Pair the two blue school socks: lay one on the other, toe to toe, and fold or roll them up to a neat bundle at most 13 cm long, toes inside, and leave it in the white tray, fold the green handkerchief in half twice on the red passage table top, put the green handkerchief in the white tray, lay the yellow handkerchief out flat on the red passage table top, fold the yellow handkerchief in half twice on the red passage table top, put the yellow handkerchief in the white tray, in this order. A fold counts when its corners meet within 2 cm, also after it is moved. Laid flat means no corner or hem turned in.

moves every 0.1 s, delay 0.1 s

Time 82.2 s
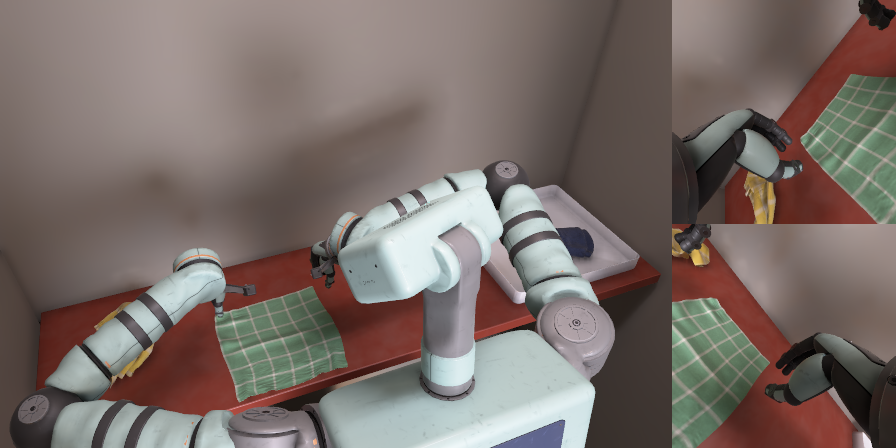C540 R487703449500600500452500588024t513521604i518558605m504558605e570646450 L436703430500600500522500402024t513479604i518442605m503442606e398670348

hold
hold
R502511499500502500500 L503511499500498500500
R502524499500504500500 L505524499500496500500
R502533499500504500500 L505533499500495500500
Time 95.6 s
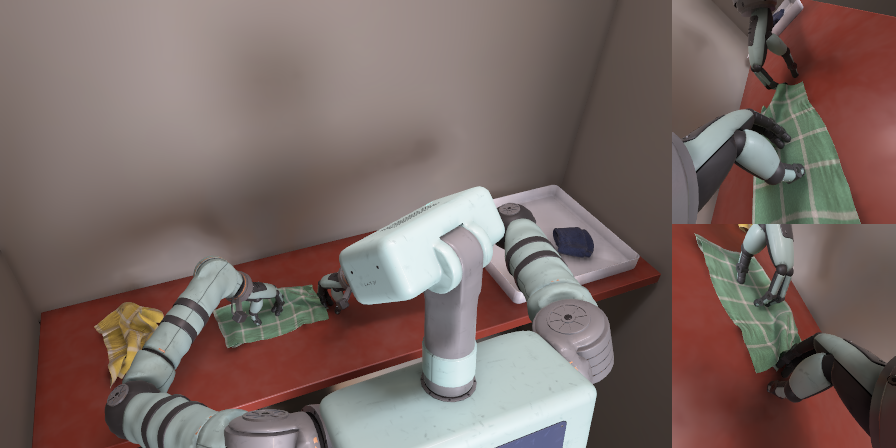C540 R492736458502600497429504570018t512526605i517560607m503554605e579672453 L455736453500600500424500435034t513484604i518438605m504437605e413699371

Ri501493499
Ri500492499 Lt501500501m499500501
R502505498i500493499
hold
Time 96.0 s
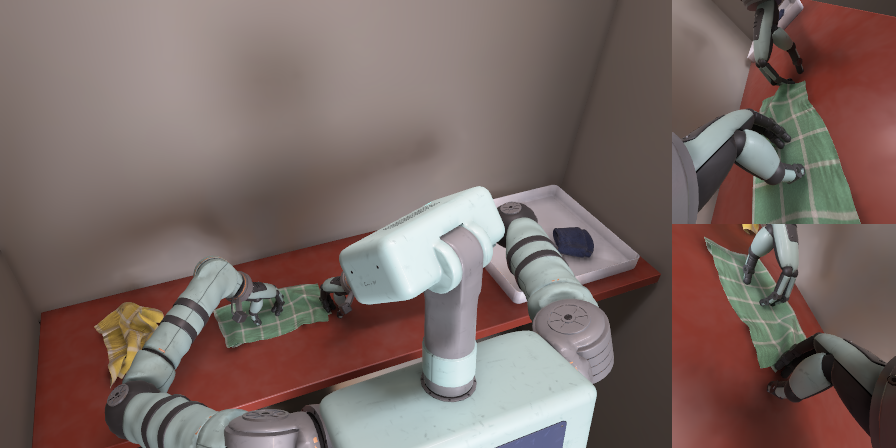C540 R493736456503600497429504570015t512525605i518553606m503553605e580672453 L455736453500600500424500435034t513484605i518438605m503438605e413699371

Lm500499500
hold
hold
Ri500501500 Lt501501500
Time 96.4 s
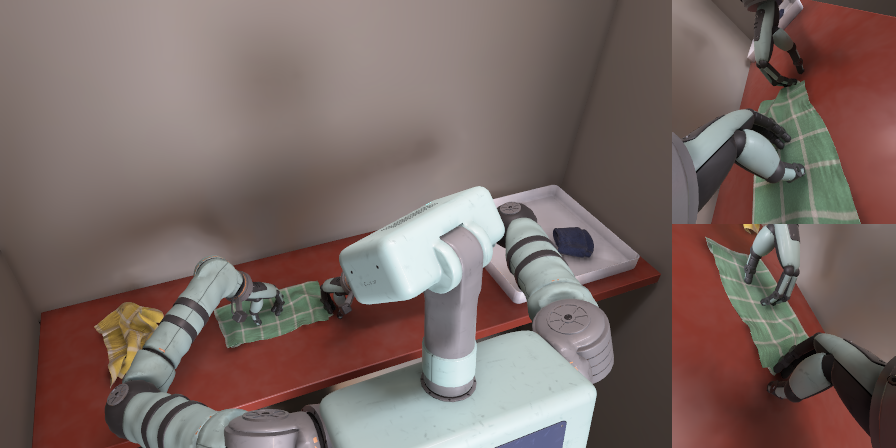C540 R493736456503600496429505570013t512525605i518550605m503553605e580672453 L455736453500600500424500435034t513484605i518437605m503437605e413699371

Ri500502500
R502504498
R503503495i500503501
R504503493 Lt501501500
R503503492i500503502m500500501
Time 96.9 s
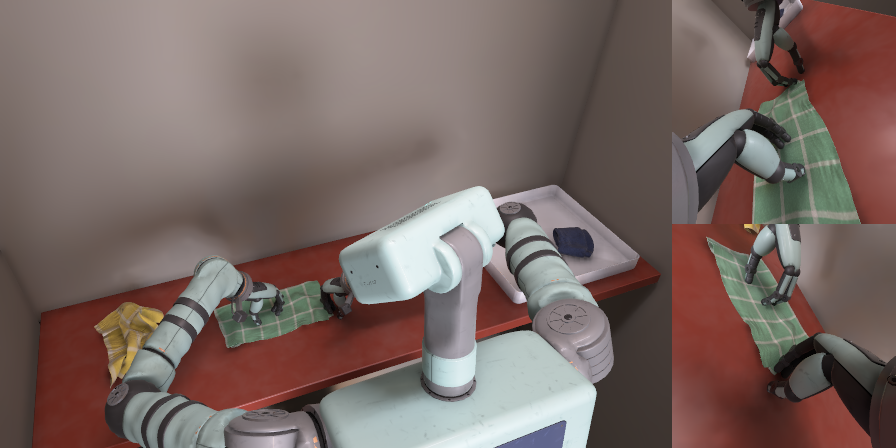C540 R493736455503600496429505570013t512526605i518551604m503553605e580672453 L455736453500600500424500435034t513484605i518437605m503437605e413699371

R503502493 L499499499
R503495495i500502501 L499491499500498500500
R502487497 L499481500500496500500t500501499e498494501
R500476499500497500500 L497471499500492500500t499500500e495489500
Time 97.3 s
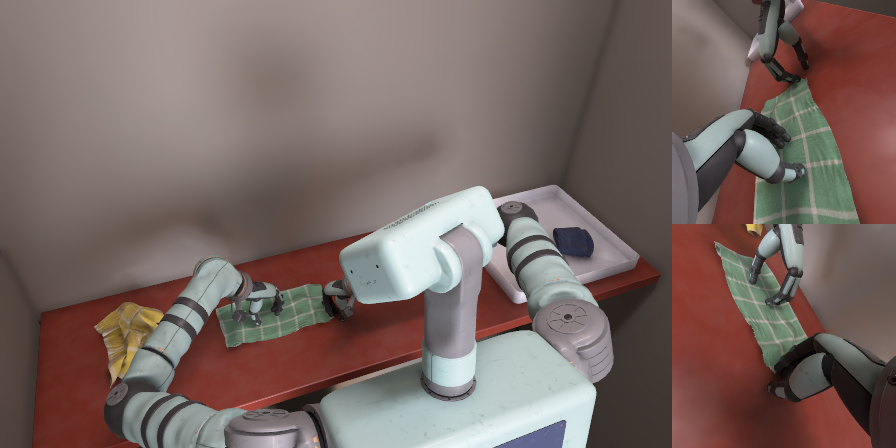C540 R494735454504600496429505570015t512526605i518554606m503553606e580670453 L454734453500600500425500434035t513484605i518437605m503437605e412697371

R498468499501495501500t500498500i500502500m500503500 L493465496500488500500
R493463498501494501500t500492500i500507500m500508500 L484462495500487500500
R487461498501494501500t500491500i500509500m500510500 L477462494500487500500
R482463499501495502500 L474466494500487500500
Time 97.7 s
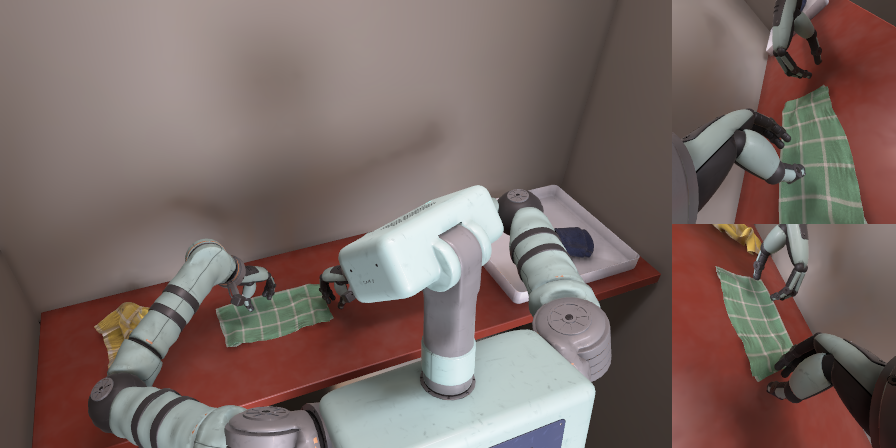C540 R491721453502600497423504564023t512522605i518558606m503557606e580661453 L449719452500600500438500421035t513484605i518437605m503437605e407688367

R481468498502495502500 L474473494500487500500
R484474498502494501500 L477477495500487500500
R488479498501495501500 L483482496500488500500
R495488499500497501500 L492490497500493500500
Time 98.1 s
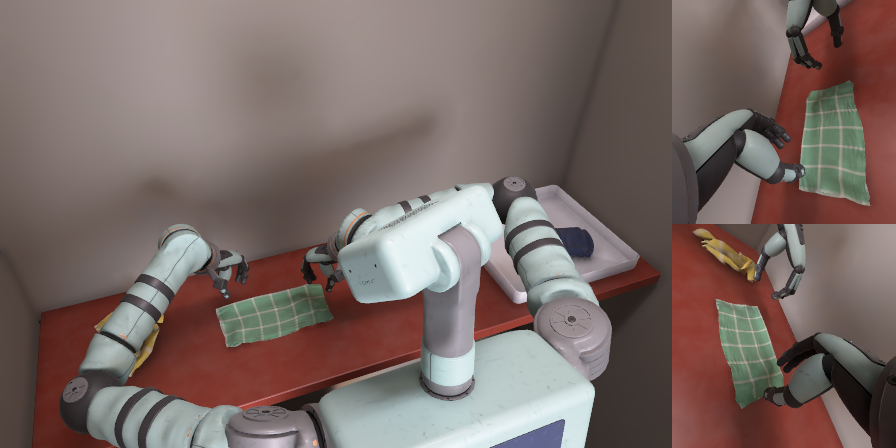C540 R483708453501600500418501558033t512517605i518563606m503563606e575655452 L438708450500600500455500411035t513484605i518437605m503437605e403680362

R500496499500499501500
hold
hold
hold
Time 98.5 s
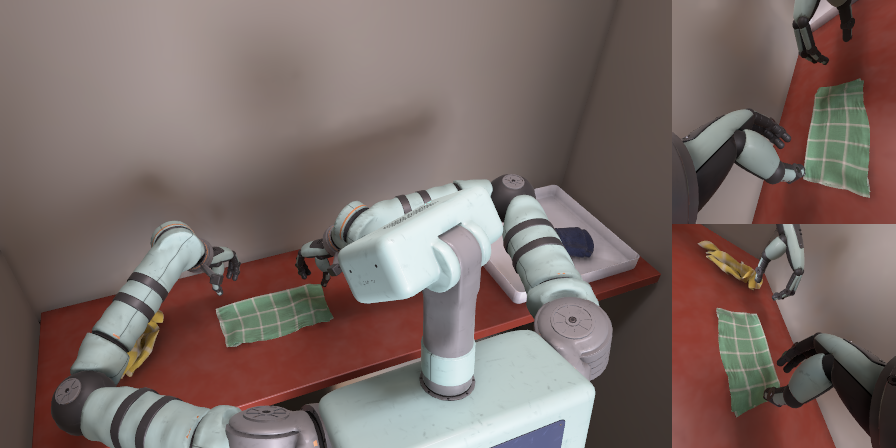C540 R482707453500600500417500556034t512517605i518563606m503563606e575655452 L436706449500600500459500409035t513484605i518437605m503437605e402680362

R500500499500499500500 L502499500500501500500
R497503498500493500500 L505503503500506500500
R493507497500486500500 L508507506500512500500
R490511497500483501500 L511510509500514500500
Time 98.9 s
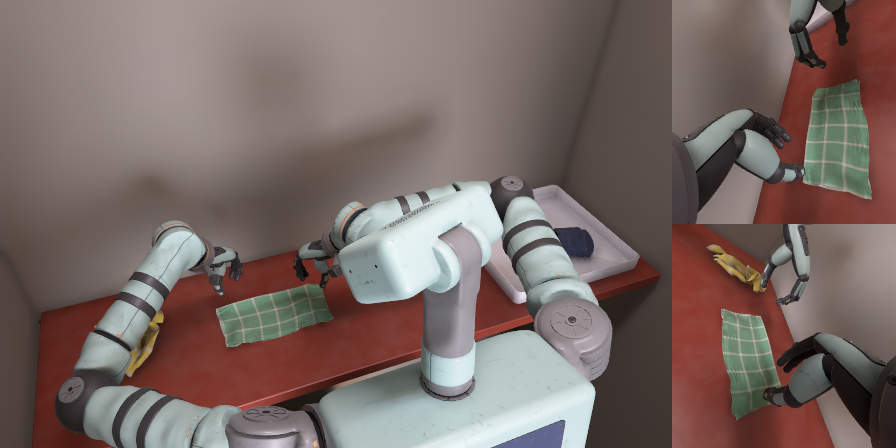C540 R480708452500600500412500547034t512517605i518563606m503563606e575658453 L438708451500600500450500413035t513484605i518437605m503437605e404682364

R487513496500483501500 L513512511500515501500
R485514494500483500500 L515513511500515501500
R484515493500483500500 L517514512500514500500
R483517493500482501500 L518517513500514500500
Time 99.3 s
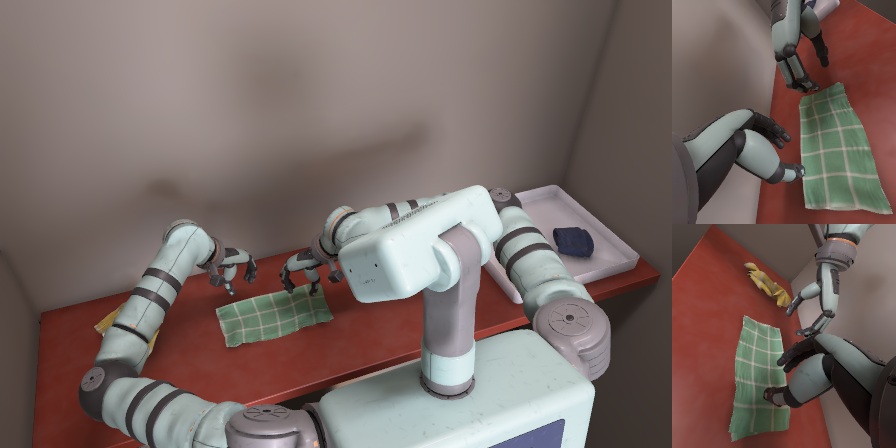C540 R473715450500600500402500522034t512517605i518563606m503563606e569666452 L444715456500600500432500427035t513484605i518437605m503437605e409687372

R482519494501482501500 L518518514501515500500
R483520494501483501500 L517518514501515500500
R486520495500483500500 L516519512500514500500
R489520495500483500500 L513520510500514500500
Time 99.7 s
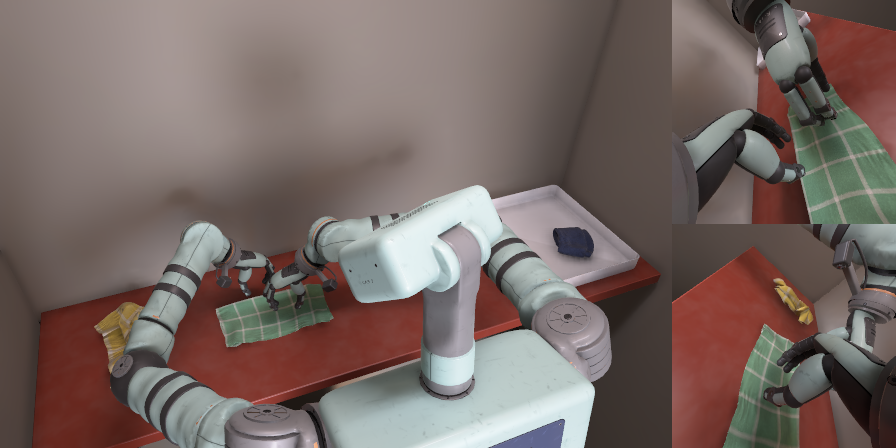C540 R465725448500600500400500495034t512517605i518563606m503563606e561675450 L451724463500600500417500444035t513484605i518437605m503437605e417691382

R492519496500483501500 L510519507500514501500
R495517497501483501500 L507517504501514501500
R498516498501484500500 L505516502501514500500
R499513498500490500500 L503514501500508500500
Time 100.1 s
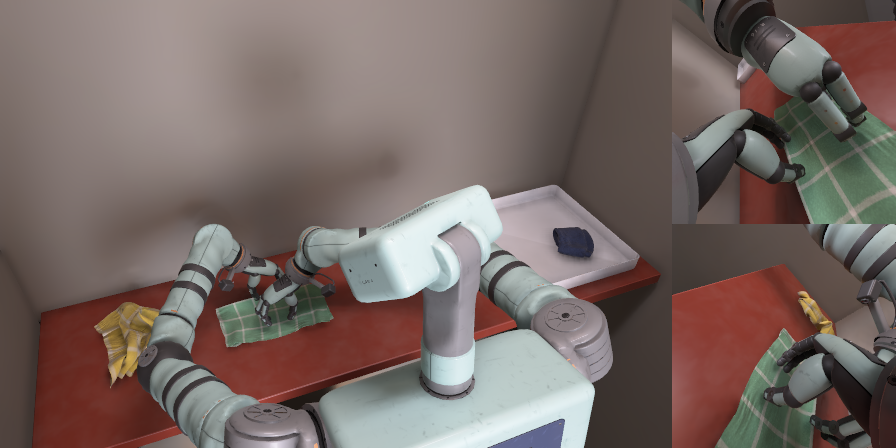C540 R462733447500600500405500469034t512517605i518563606m503563606e556683446 L454733466500600500407500464035t513484605i518437605m503437605e425694388

R500511499 L502511500
R501507499 L502508499
R501505499501500500500 L501505499
Ri500500499 L500504499
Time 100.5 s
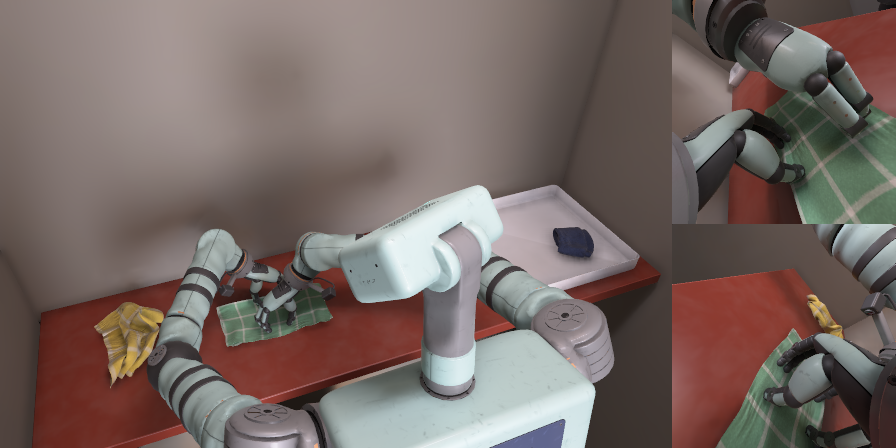C540 R462736447499600500406499466033t512516605i517563606m503563605e555686445 L455736466500600500406500466035t512485605i518438605m503437605e426696388

Rt501500500 Lt501499500
R501505500 L500504500m501500500
Rt502499500 Lt502499500
Rt501503500i500498500m500497500 Lt501496500i500503500m500503500
Rt501505500i500496500m500495500 Lt501494500i500505500m500505500
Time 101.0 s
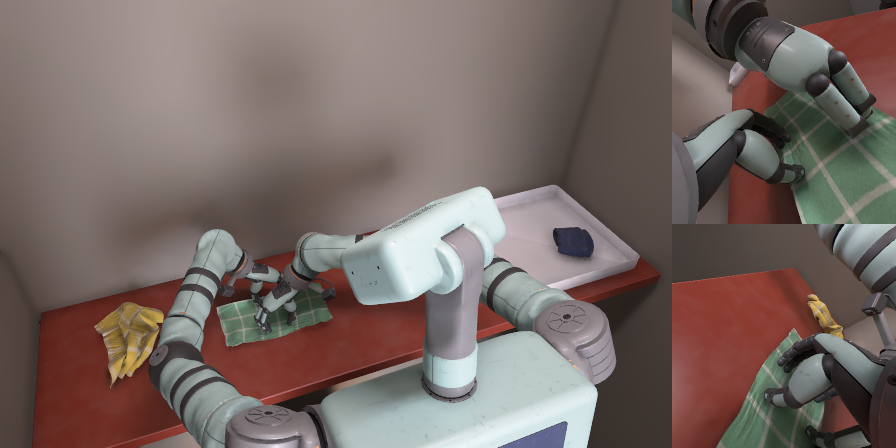C540 R462736447500600500406500466034t512516604i518563605m503562605e554686445 L455736466500600500406500466035t512485605i518438605m504438605e427696389

hold
Ri500496500m500495500 Li500505500m500505500
Rt501500500i500496500m500495500 Lt501494500i500505500m500505500
Rm500495500 L500504499500501500500i500505500
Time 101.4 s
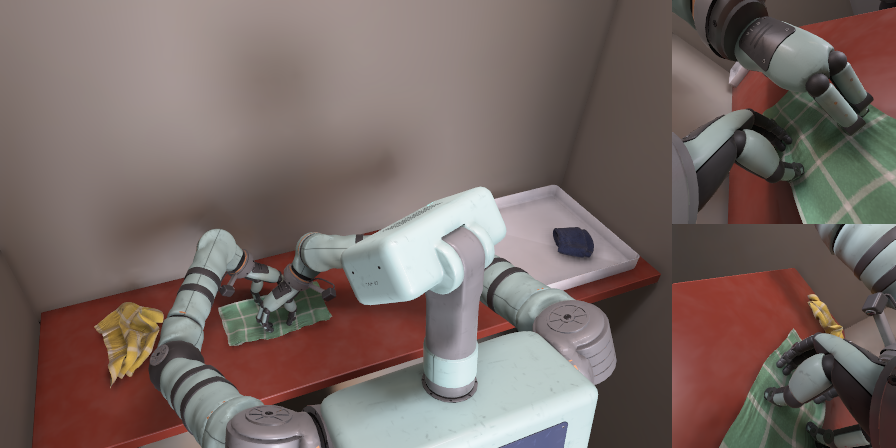C540 R462736447500600501406500466027t512517604i518558605m503557605e554686445 L455736466500600500406500466026t512482605i518443605m504444605e427696389

Ri500497500m500495500 Lt501494500i500505500m500505500
Ri500497500m500495500 Lt500493499i500505500m500505500
Rm500496500 Li500505500m500505500
Ri500497500m500496500 Lt500493500i500505500m500505500
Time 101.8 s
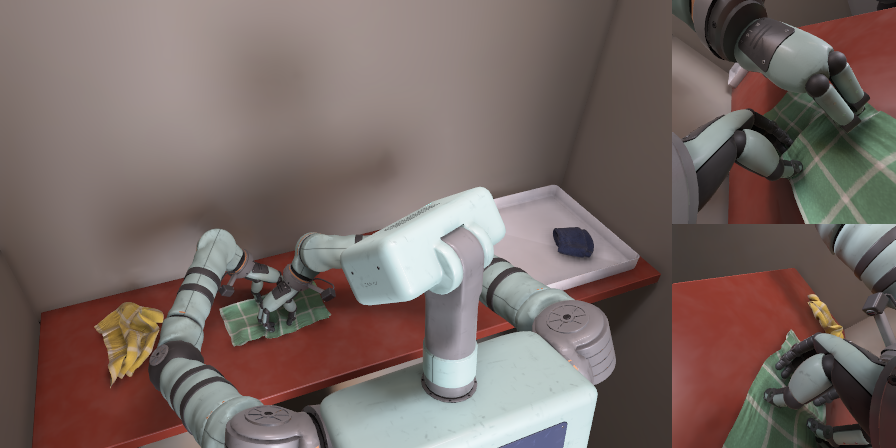C540 R462736447500600500406500466024t512516604i517554605m503551605e554686445 L455736466500600500406500467016t512477605i518448605m504450605e427696389

Rm500496500 Li500505500m500505500
Ri500497500m500496500 Lt501495500i500505500m500505500
Rm500496500 Lt501493500i500506500m500505500
Ri500498501m500496500 Lt501493500i500506500m500505500
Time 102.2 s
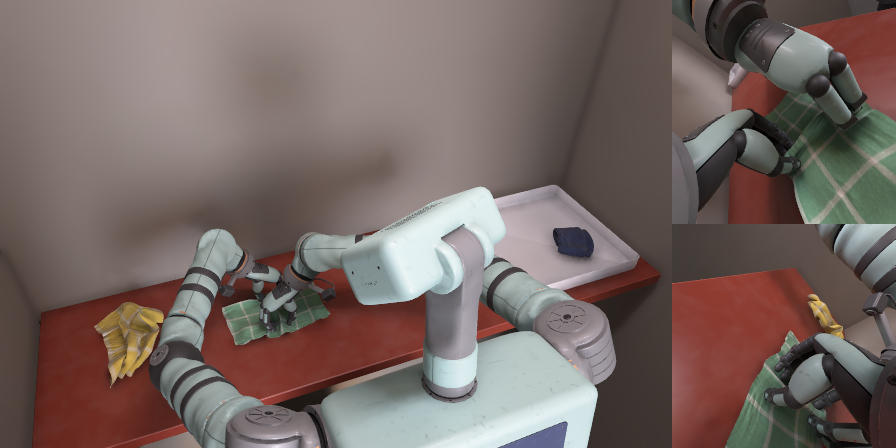C540 R462736447500600501406500466019t512516604i517551604m503547605e554686445 L455736466500600500406500467007t512473605i518452606m504455606e427696389

Ri500498501m500496500 Li500501499m500506499
Ri500497500m500496500 Lt500497499m500506499
Ri501496500m500495500 Lt501491498i499507498m500503499
Rm500495500 Lt501485495i499511497m500503498
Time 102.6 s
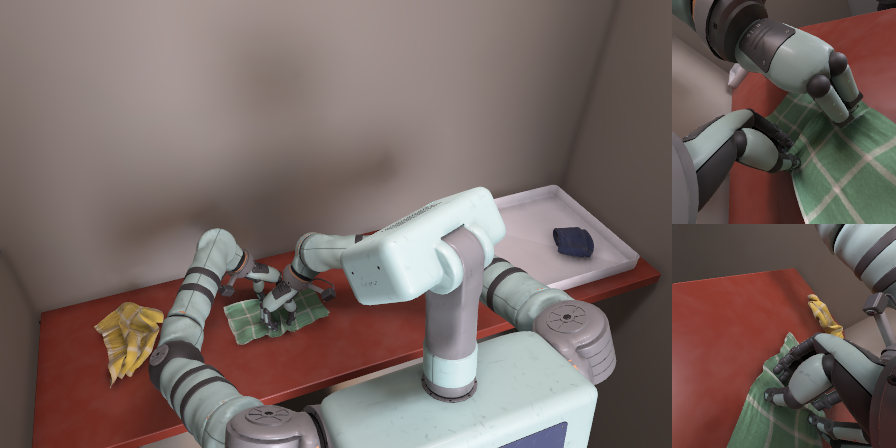C540 R462736447500600500406500466015t512516604i517546605m503543605e554686445 L455736466500600500406500467004t512472606i518453606m503458606e427696389

Ri500497501m500495500 Lt502479493i499515496m500505497
Ri500497501 Lt502478492i499515494
Ri500497500m500501500 Lm501505497
Ri500496499m500501500
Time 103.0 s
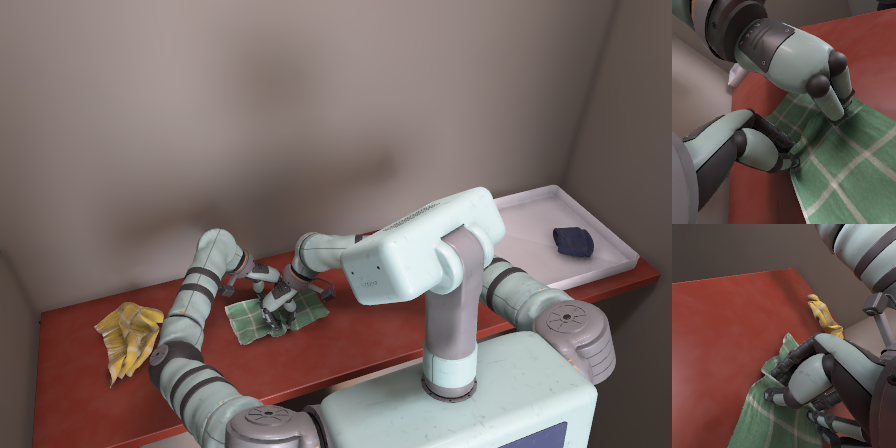C540 R462736447500600501406500466011t512516604i518541605m503539605e554686445 L455736466500600500406500467000t512470605i521458605m503459605e427696389

Rt501507500i500499500m500498500 Lt502479492m501506497
Rt502513498i499496498m501496499
Rt502519496i499493497m501494498
Rt502519495i499491496m501494497
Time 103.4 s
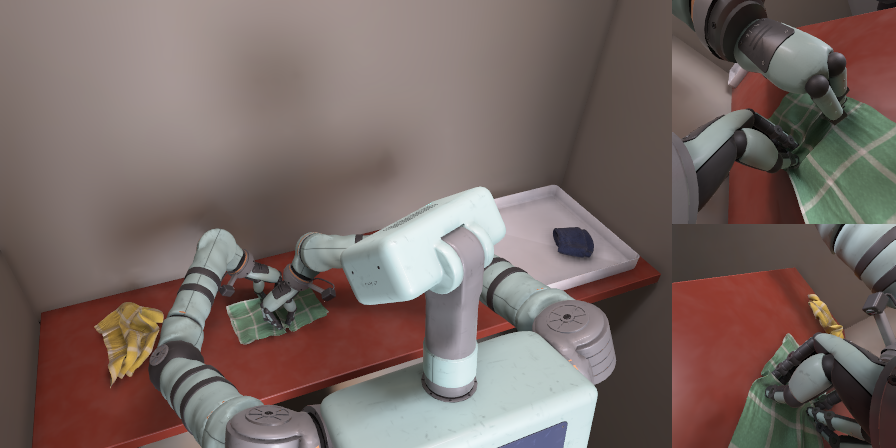C540 R462736447500600501406500466003t512522604i517537604m504537605e554686445 L455736466500600500406500467000t512470605i522459605m504458605e427696389

R501503499 L499503500
R501497499 L499497500
R501490499 L500490499
R501480499t502517496i499494497 L500480499
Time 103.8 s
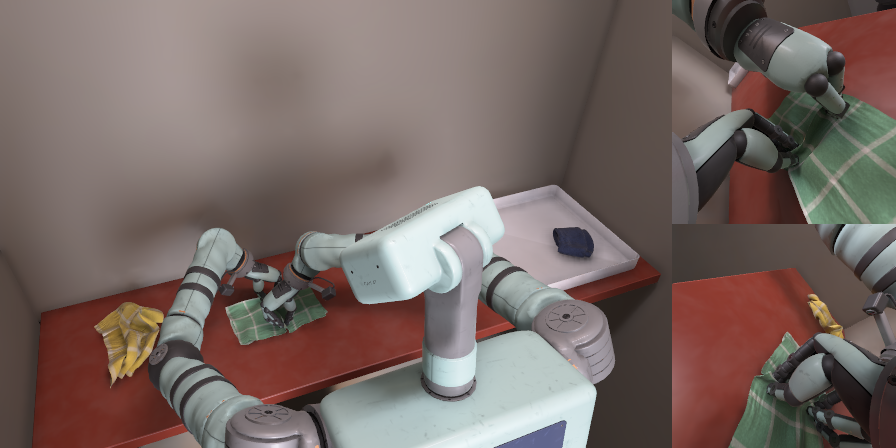C540 R462735447500600500406500466000t512523604i517535603m506537604e555685446 L455735466500600500406500467000t512469605i522459605m504458605e426695389

R502473498e501484504 L501473498
R502474497i499493497e500484503 L502474498
R501479498t502517495 L501479498
R501488500 L501488499
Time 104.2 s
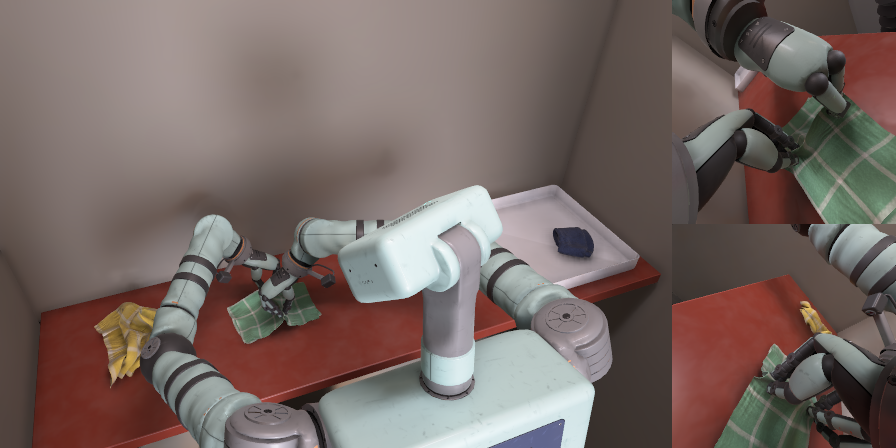C540 R462725447500600501406500466000t512524604i517535603m506538605e555678447 L455725466500600500406500467000t512469605i522459605m504458605e424690389

Ri499493496 L501496500
hold
hold
R502499498
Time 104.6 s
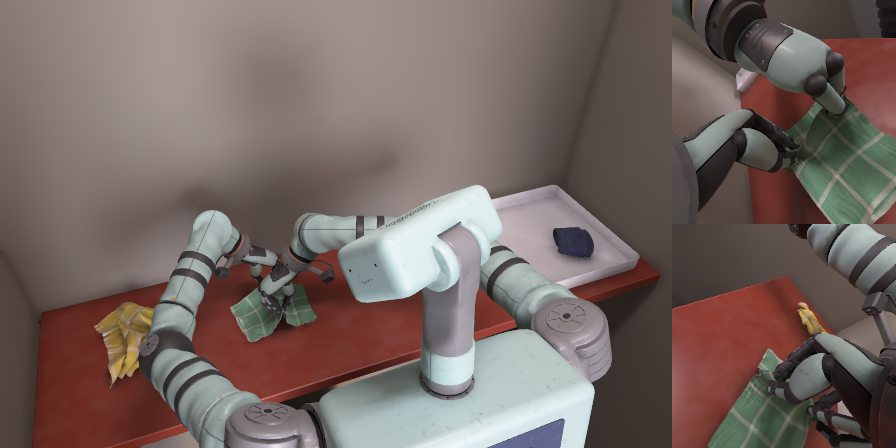C540 R462724447500600500406500466000t512524604i518536603m506538605e555677447 L455724466500600500406500467000t512469605i522459605m504458606e424690389

hold
hold
L501499499
R501499499
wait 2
R501487499 L501487499
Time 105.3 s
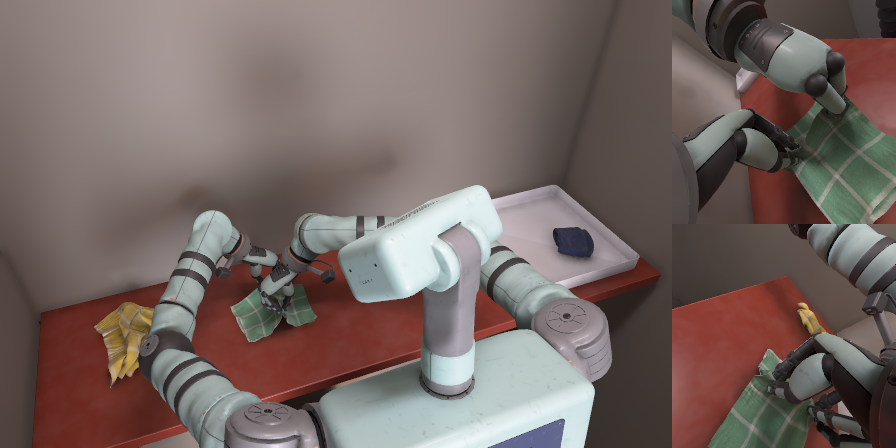C540 R462723447500600500406500466000t512524604i518536603m506538605e555677447 L455723466500600500406500467000t512469605i522459605m504458606e424690389

R501475499 L501475499
R502469499 L501469498
R502468498 L501468498
R501473499 L501473499
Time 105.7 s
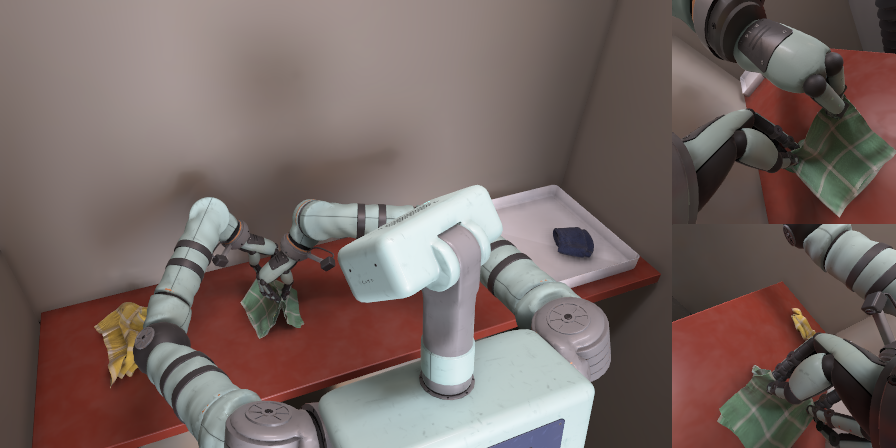C540 R462710447500600500406500466000t512524604i518536603m506538605e556671448 L455711465500600500406500467000t512469605i522459605m504458606e422683390

R503482500 L503481500
R512494503 L511493503
R521504506 L521505507
R529511509 L529511510
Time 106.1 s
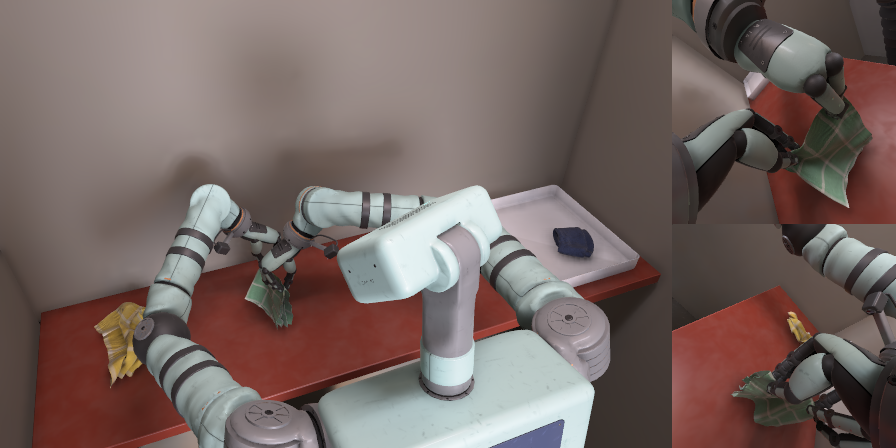C540 R466709448500600500406500466000t512524604i518536603m506538605e560669450 L459709467500600500406500467000t512469605i522459605m504458606e425682393

R534514511 L533514511
R534518511e530511505 L534517510
R533520510 L533520510
R531522510 L531522510
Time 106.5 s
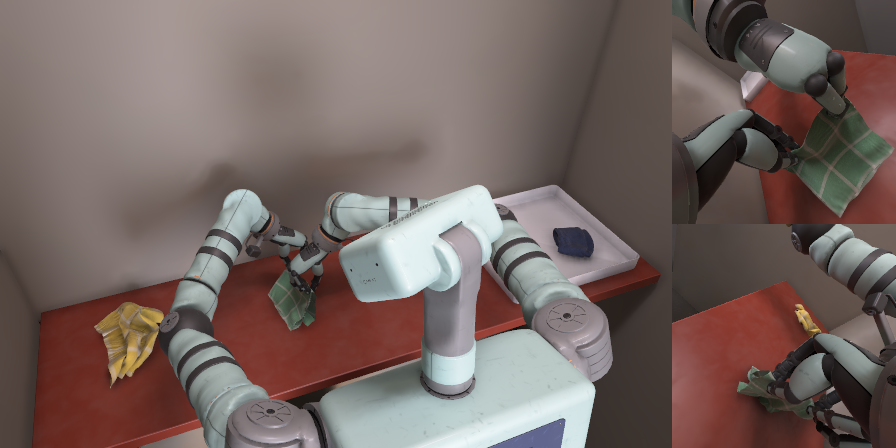C540 R483718454499600500406500467000t512524604i518536603m506538605e574674452 L476719473500600500406500467000t512469605i522459605m504458606e433686398

R530524510 L530523509
R529524509 L528524509
R528524509 L527524509
R528522509 L528522508
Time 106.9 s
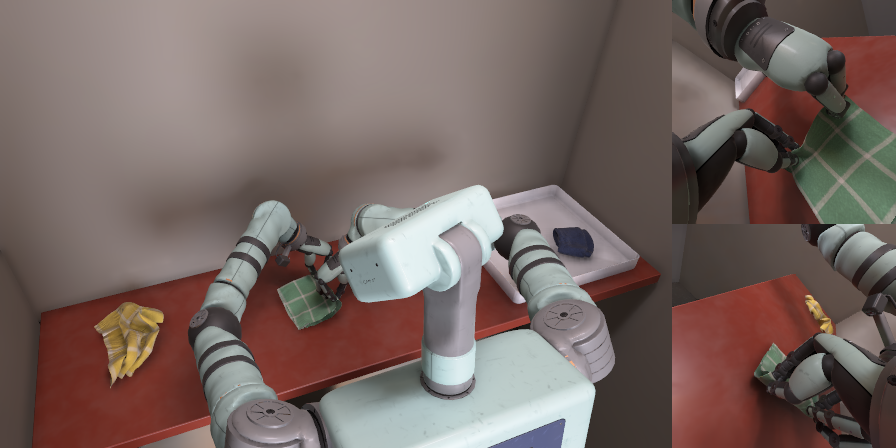C540 R494729458500600500406500466000t512524604i518536603m506538605e586681452 L487729477500600500406500467000t512469605i522459605m504458606e444690402

R528519508 L528518508
R524514507 L523512507
R518508505 L518507504
R509502502 L509503501
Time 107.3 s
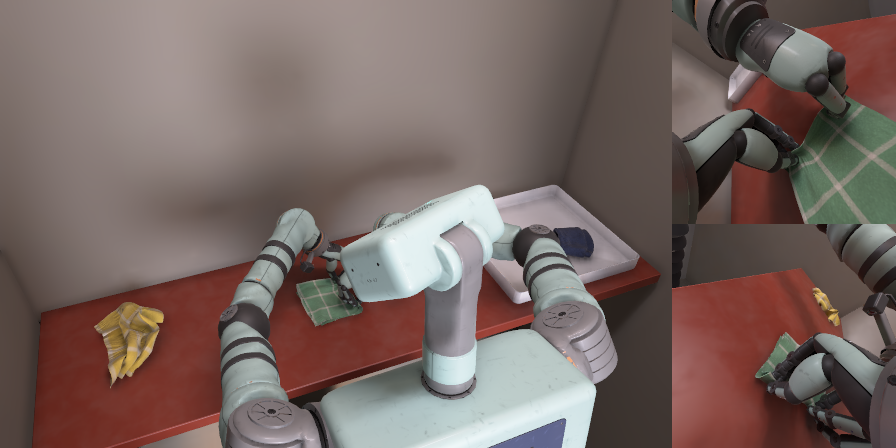C540 R504735462499600500406500466000t512524604i518536603m506538605e595685450 L497735481500600500406500467000t512469605i522459605m504458606e455691405

L502500499
R500499499
hold
hold
